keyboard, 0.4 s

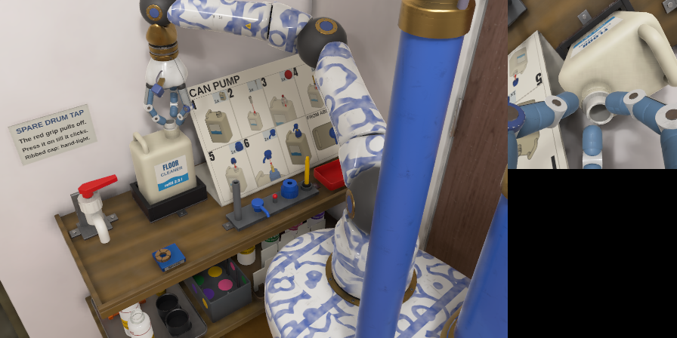R -205 545 954, -4 100 3, -84 -5 54, 27, tips 0 -22 146, 18 11 146, -19 11 146. Base. Camera 781, -2 59 81, 100 3 0

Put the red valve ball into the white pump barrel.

> d38 s20 i3 e12 j6 x10 thumb 0 2 -1 index -2 -2 -1 middle 2 -2 -1
